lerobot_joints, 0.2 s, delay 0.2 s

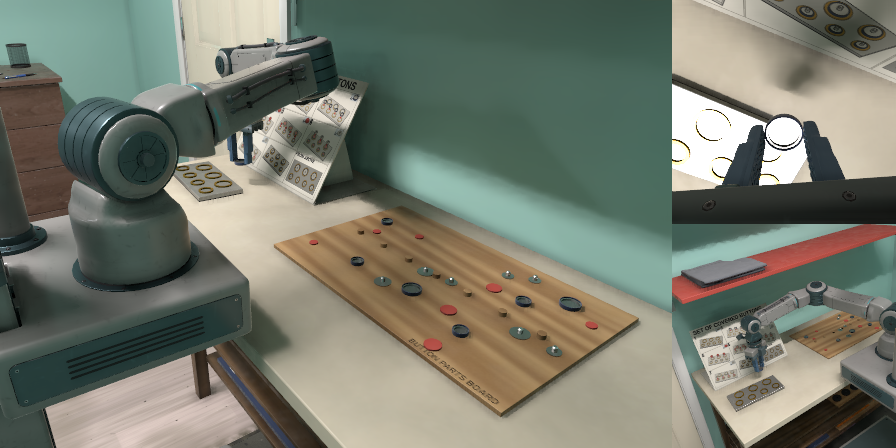R joints -14 81 81 80 -80 83 65, 436 476 73, 0 0 -100, 46 -89 0, 33. Torso joints 512. Base. Camera -82 -683 484, 52 74 -43, 83 -56 2
{"j1.pos": -14.0, "j2.pos": 81.0, "j3.pos": 80.7, "j4.pos": 80.3, "j5.pos": -79.6, "j6.pos": 82.7, "j7.pos": 65.2, "grip.pos": 30, "t1.pos": 511.5, "forward.pos": 0.0, "left.pos": 0.0, "turn_left.pos": 0.0}

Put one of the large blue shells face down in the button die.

{"j1.pos": -30.3, "j2.pos": 83.3, "j3.pos": 80.5, "j4.pos": 60.7, "j5.pos": -79.9, "j6.pos": 84.7, "j7.pos": 55.4, "grip.pos": 27, "t1.pos": 511.9, "forward.pos": 0.1, "left.pos": 0.0, "turn_left.pos": 0.0}
